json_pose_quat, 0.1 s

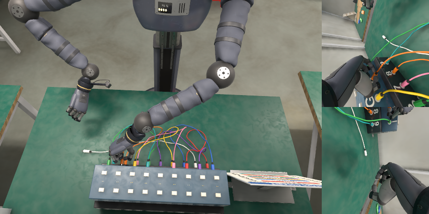R 367 -431 909, 17 -67 -72, 97 24 0, 10, tips 18 30 106, 18 64 107, 6 44 74, -10 40 66, -21 39 60. L 583 -182 924, 55 6 -83, 2 100 8, 1, tips 18 -35 106, 19 -58 107, 6 -45 62, -11 -44 56, -22 -42 51. Base. Camera 791 -37 1760, -49 1 -87, -2 100 2
{"right": {"position": [0.367, -0.431, 0.909], "rotation": [0.293, 0.573, 0.731, -0.229], "gripper": 0.010, "thumb": [0.018, 0.030, 0.106], "index": [0.018, 0.064, 0.107], "middle": [0.006, 0.044, 0.074], "ring": [-0.010, 0.040, 0.066], "little": [-0.021, 0.039, 0.060]}, "left": {"position": [0.583, -0.182, 0.924], "rotation": [0.289, 0.024, 0.956, 0.037], "gripper": 0.001, "thumb": [0.018, -0.035, 0.106], "index": [0.019, -0.058, 0.107], "middle": [0.006, -0.045, 0.062], "ring": [-0.011, -0.044, 0.056], "little": [-0.022, -0.042, 0.051]}, "base": [0.000, 0.000, 0.000]}

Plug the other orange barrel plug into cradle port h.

{"left": {"position": [0.588, -0.182, 0.923], "gripper": 0.000, "thumb": [0.019, -0.045, 0.101], "index": [0.020, -0.050, 0.102], "ring": [-0.010, -0.043, 0.055], "little": [-0.022, -0.042, 0.050]}}
